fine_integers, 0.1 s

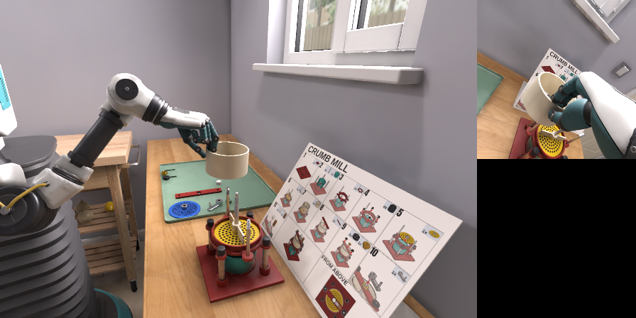R 524 -388 276, 33 -9 -94, 90 -28 34, 0, tips 14 39 124, 24 54 125, 5 54 126, -11 43 56, -22 42 51. Base. Camera 304 -959 490, 45 82 -36, 88 -48 1
52427,-38806,27557,22937,16866,3101,0,1448,3926,12404,2370,5384,12543,546,5396,12588,-1052,4270,5594,-2199,4178,5094,0,0,0

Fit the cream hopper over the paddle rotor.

51645,-42648,29071,24206,14762,2645,0,1589,5449,11816,2222,4671,12255,537,4601,12176,-1074,4292,5577,-2138,4138,5121,12,-7,-1
